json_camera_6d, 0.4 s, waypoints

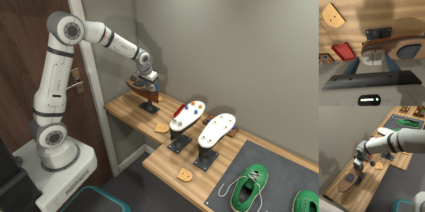R -41 -110 1141, 23 59 77, -76 -39 52, 76. Camera 778, -1 -80 -60
{"arm": {"position": [-0.041, -0.110, 1.141], "rotation": [-0.612, 0.704, -0.361, -0.757, -0.390, 0.525], "gripper": 0.076}}

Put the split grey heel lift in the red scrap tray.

{"arm": {"position": [-0.041, -0.110, 1.141], "rotation": [-0.612, 0.704, -0.361, -0.757, -0.390, 0.525], "gripper": 0.051}}
